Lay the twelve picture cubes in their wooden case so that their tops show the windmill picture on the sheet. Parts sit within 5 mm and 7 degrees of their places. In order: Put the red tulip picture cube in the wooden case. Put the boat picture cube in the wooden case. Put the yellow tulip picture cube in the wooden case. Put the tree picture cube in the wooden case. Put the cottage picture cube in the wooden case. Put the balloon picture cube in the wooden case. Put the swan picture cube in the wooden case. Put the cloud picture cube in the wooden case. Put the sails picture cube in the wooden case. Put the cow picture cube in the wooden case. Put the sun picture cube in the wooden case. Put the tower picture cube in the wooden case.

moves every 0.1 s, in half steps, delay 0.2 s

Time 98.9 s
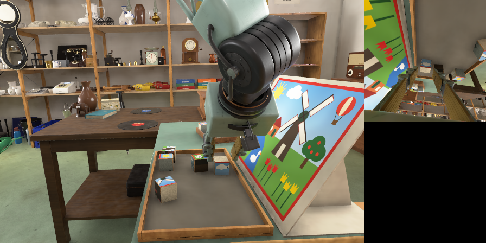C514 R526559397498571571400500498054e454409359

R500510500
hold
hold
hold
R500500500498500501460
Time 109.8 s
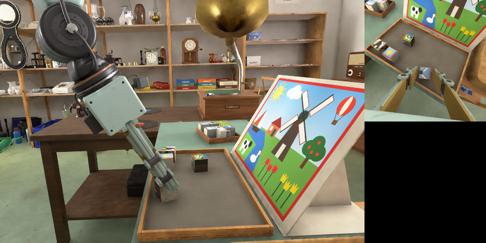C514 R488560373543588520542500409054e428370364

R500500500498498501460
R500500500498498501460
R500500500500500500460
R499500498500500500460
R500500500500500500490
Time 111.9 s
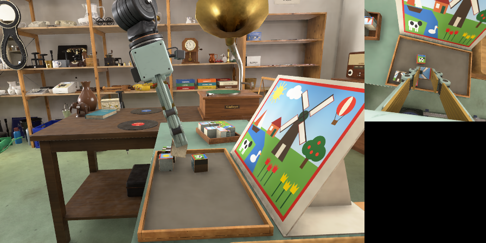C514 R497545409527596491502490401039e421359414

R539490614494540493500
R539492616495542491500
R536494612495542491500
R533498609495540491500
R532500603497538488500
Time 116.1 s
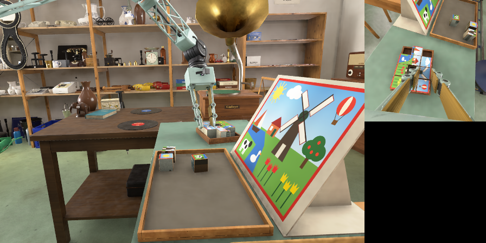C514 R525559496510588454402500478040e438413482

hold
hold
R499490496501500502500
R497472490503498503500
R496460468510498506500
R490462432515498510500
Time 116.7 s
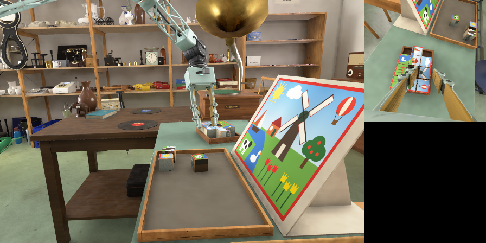C514 R525558495509589455403499478054e437411481

R488474400520498513500
R484480386523500515500
R483482380522502513500
R482488379522504511500
R482492379519504509500
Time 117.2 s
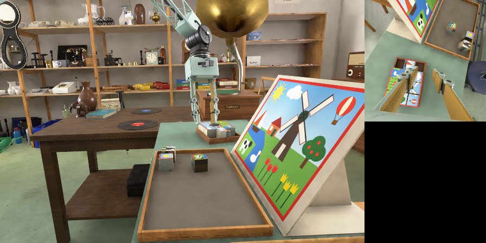C514 R522550473503595468403495475054e438392458

R482494379519506507500
R480496379518506506500
R480498379518506504500
R480504379517506502500
R480508379516508498500
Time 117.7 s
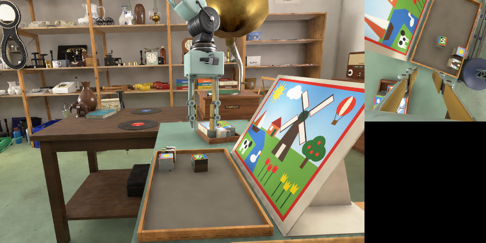C514 R517549441497599486403494477054e439380430

R481512391514506496500
R485514413510504497500
R490514439506504498500
R494512462504502499500
R497506482
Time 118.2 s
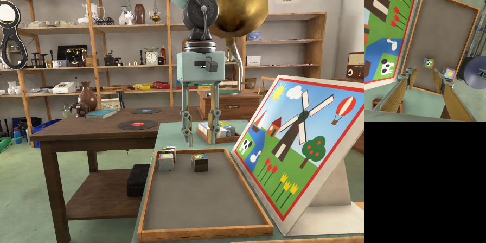C514 R512552413500600499402499481054e438376408

R498504494
hold
hold
hold
hold
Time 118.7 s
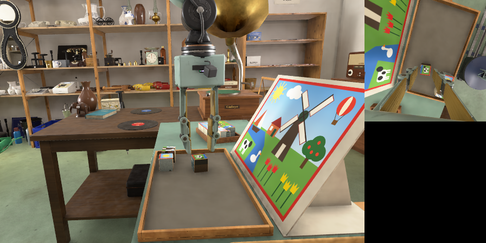C514 R511553410500600500402500482054e438376406

R499508498
R499518498500502500500
R499522498
R500518500
R500514500
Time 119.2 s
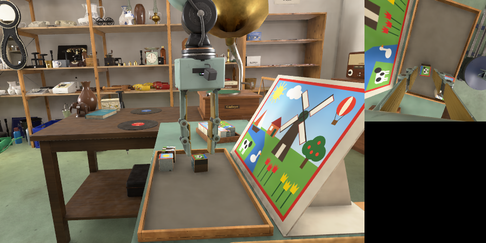C514 R511556409500600500402500483054e440378406

R500514500
R500510500
R500506500
hold
hold
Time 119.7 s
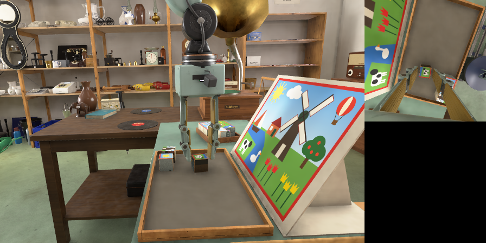C514 R511559409500600500402500483054e442380406

hold
R500500500498500501460
R500500500498500501460
R500500500500500500460
R500500500499500498460
hold
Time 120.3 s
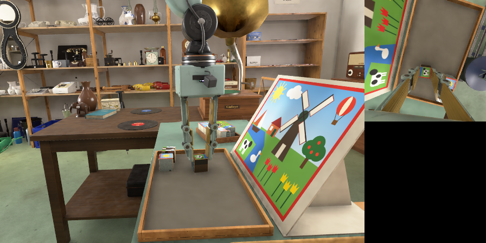C514 R511559409500600500402500483039e442380406

R500500500500500500500
R500488500501498502500
R501468502500494500500
R505460511500478500500
R510468522501456502500
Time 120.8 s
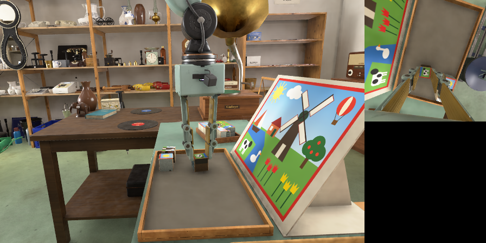C514 R512556410500600500402500481039e440378407

R516478535499438504500
R519482547501432502500
R522484552501430502500
R522486552502428501500
R525486555502428501500
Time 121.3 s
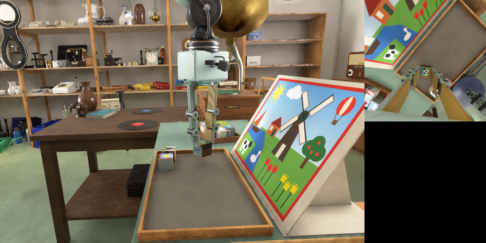C514 R516550419499600499426498432039e439377413

R525486555502430499500
R526488559502430499500
R528490559502428499500
R531492560502428499500
R532494560504430499500
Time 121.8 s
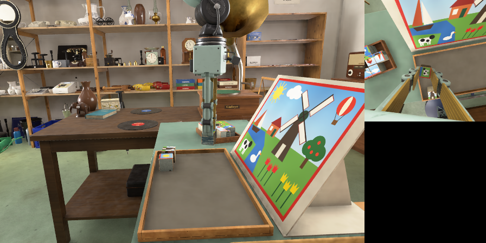C514 R522546435498600499485498401039e440380422

R532492560504430499500
R535492561504428499500
R537494561504428499500
R539496560503430497500
R539496560503430497500
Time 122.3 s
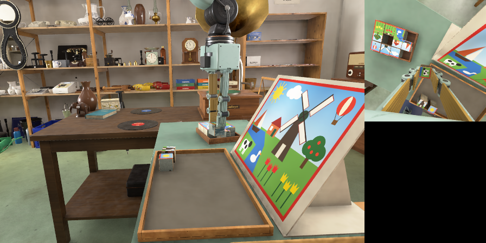C514 R532544451497600499550500414039e443386431

R539498562503430497500
R541500561503428497500
R542502557503428495500
R542504555503428495500
R538506556501430496500
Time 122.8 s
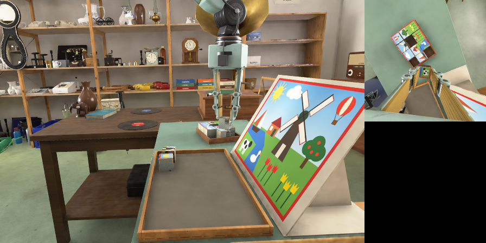C514 R542544467498600499593501464039e448396439

R533510547501436496500
R524510535501448498500
R516508523503462497500
R510506514502476499500
R503504505502488499500
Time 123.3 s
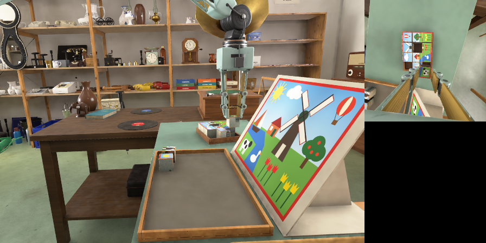C514 R550545478500600499599500517039e451406446

hold
hold
hold
hold
hold
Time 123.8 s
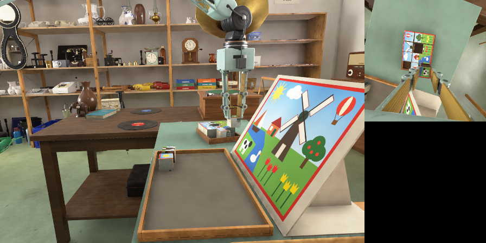C514 R550546479500600500597500522039e451406446

R502502501
R502506501502500499500
R500508500504500499500
R500510500
R500510500
R500512500
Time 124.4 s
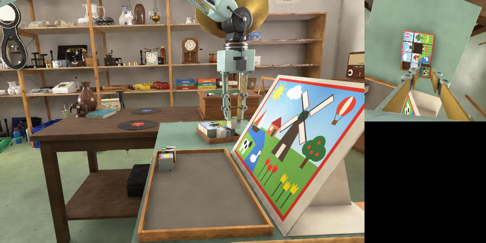C514 R551547479500600502598499522039e452407445

R500510500
R498510501
R496512501
R496512501
R498510501
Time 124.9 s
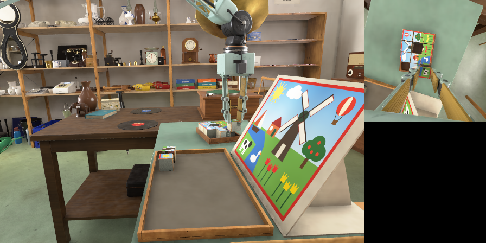C514 R550551479500600502598499522039e452408446

R498512501
R498512501
R498512501
R500510500
R500510500
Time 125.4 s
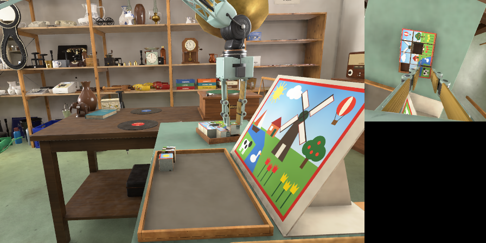C514 R550554479500600502598499522039e453409446

R502512499
R502512499
R502508499
R502504499
hold
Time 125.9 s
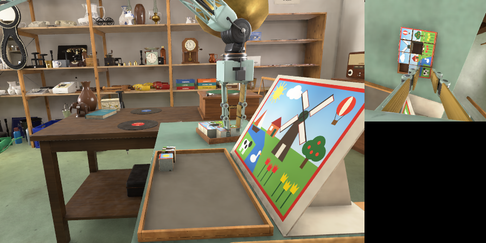C514 R550557479500600502598500522039e454411446

hold
R502500499499500498510
R502500499499500498508
hold
R500500500500500500500
R498498499
R492490492
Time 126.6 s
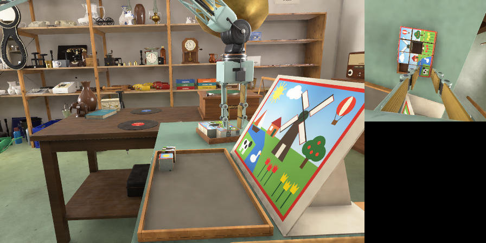C514 R550557479500600502598499522047e454411446

R480482480
R465478464499502498500
R454482450
R445482442500504500500
R439486435499504502500
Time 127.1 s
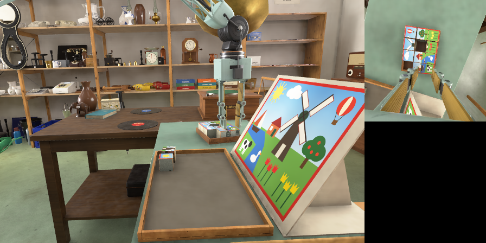C514 R545554473502600502598498521047e449401442

R434488431499504504500
R431488429499504504500
R430492425497506505500
R427494422497506505500
R425494421498506507500
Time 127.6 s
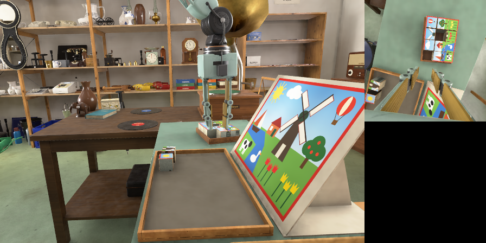C514 R528550456502600502598497517047e441384432

R422496417498508507500
R420498416497508505500
R417502414497508505500
R414504411497508505500
R419510412497510505500
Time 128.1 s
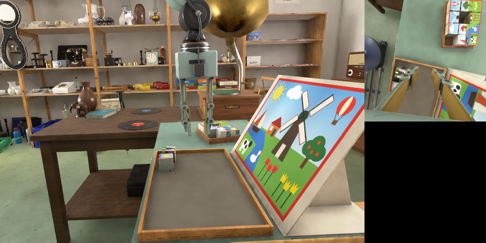C514 R507549434502600502599498511047e433371419

R428512424497508503500
R445514442497506503500
R465514462497504505500
R480510478
R492506492497502503500
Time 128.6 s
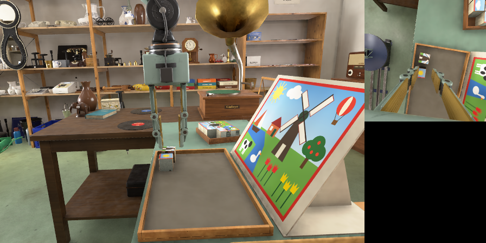C514 R489552414502600501600498504047e429365408

hold
hold
hold
hold
R502508499500500500507
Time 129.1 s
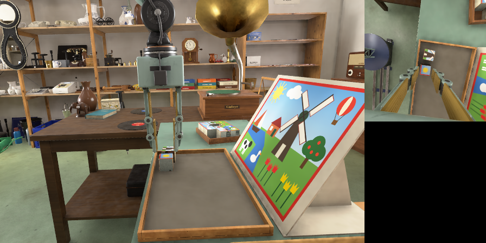C514 R487553412500600500600500503047e429366408

R502518501
R502520501
R500518500
R498516499
R500516500
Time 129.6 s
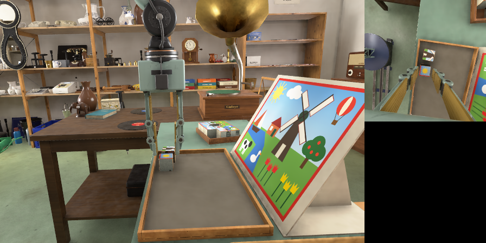C514 R487556413500600500600500503054e431368409

R500508500
R500504500
hold
hold
hold
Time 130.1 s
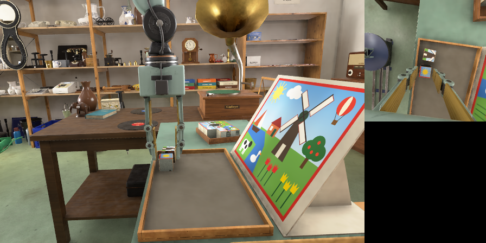C514 R487559412500600500600500503054e433370409

R500500500500500500460
R500500500500500500460
R500500500500500500460
R500500500500500500460
R500500500500500500460
hold
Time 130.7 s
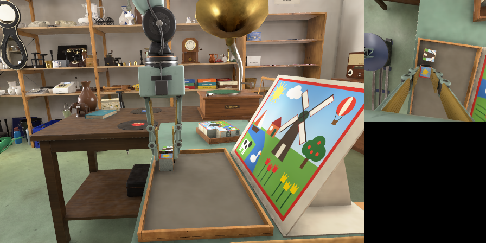C514 R487559413500600500600500503039e433370409

R500494500
R500472500
R502444501
R507416512500498500500
R518404530500496500500
R538412558499494498500
